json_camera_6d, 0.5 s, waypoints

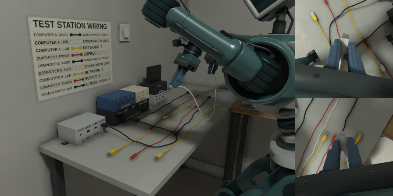R 351 -145 1252, -7 69 72, 99 -4 14, 15. L 103 -54 880, -48 87 8, -30 -25 92, 15. Base. Camera 420, 1 -96 -27
{"right": {"position": [0.351, -0.145, 1.252], "rotation": [-0.121, -0.722, 0.681, 0.990, -0.039, 0.135], "gripper": 0.015}, "left": {"position": [0.103, -0.054, 0.880], "rotation": [-0.823, -0.421, -0.381, -0.297, -0.253, 0.921], "gripper": 0.015}, "base": [0.000, 0.000, 0.000]}

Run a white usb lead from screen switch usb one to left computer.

{"right": {"position": [0.247, -0.161, 1.117], "rotation": [-0.385, -0.694, 0.608, 0.895, -0.119, 0.431], "gripper": 0.000}, "left": {"position": [0.016, -0.078, 0.817], "rotation": [-0.864, -0.488, -0.123, 0.014, -0.268, 0.963], "gripper": 0.000}, "base": [0.000, 0.000, 0.000]}
